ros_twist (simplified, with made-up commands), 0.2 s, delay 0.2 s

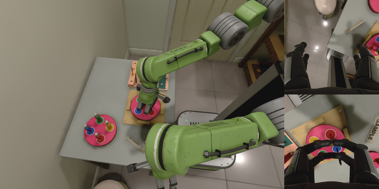R 480 80 63, 1 4 -100, 39 92 4, 1, tips 18 -8 130, 18 9 130, -18 5 129, -18 -5 129. L 425 331 164, -1 0 -100, 37 -93 0, 126, tips 18 74 147, 18 -74 147, -18 -74 147, -18 74 147. Base. Camera 468 393 696, 6 -51 -86, -99 -11 -1

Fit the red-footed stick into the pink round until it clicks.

right_twist: {linear: {x: 0.000, y: -0.002, z: -0.007}, angular: {x: 0.00, y: 0.00, z: 0.00}}
right_gripper: {position: 0.000}
right_thumb: {thumb_x: 0.000, thumb_y: 0.000, thumb_z: 0.000}
right_index: {index_x: 0.000, index_y: 0.000, index_z: 0.000}
right_middle: {middle_x: 0.000, middle_y: 0.000, middle_z: 0.000}
right_ring: {ring_x: 0.000, ring_y: 0.000, ring_z: 0.000}
left_twist: {linear: {x: 0.000, y: 0.000, z: 0.000}, angular: {x: 0.00, y: 0.00, z: 0.00}}
left_gripper: {position: 0.126}
left_thumb: {thumb_x: 0.000, thumb_y: 0.000, thumb_z: 0.000}
left_index: {index_x: 0.000, index_y: 0.000, index_z: 0.000}
left_middle: {middle_x: 0.000, middle_y: 0.000, middle_z: 0.000}
left_ring: {ring_x: 0.000, ring_y: 0.000, ring_z: 0.000}
cmd_vel: {linear: {x: 0.000, y: 0.000}, angular: {z: 0.00}}
